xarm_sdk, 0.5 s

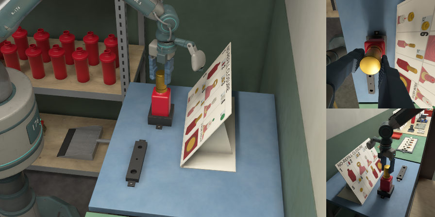R 636 117 992, 0 0 -100, 90 -43 0, 39. Base. Camera 634 -1204 1955, 0 77 -64, 100 1 0
arm.set_servo_cartesian([636.2, 116.8, 992.1, -179.7, -0.1, 64.6])
arm.set_gripper_position(364)
base.move(0.0, 0.0, 0.0)

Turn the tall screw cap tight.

arm.set_servo_cartesian([636.8, 115.8, 991.9, -180.2, 0.2, 62.1])
arm.set_gripper_position(469)
base.move(-0.1, 0.0, 0.0)
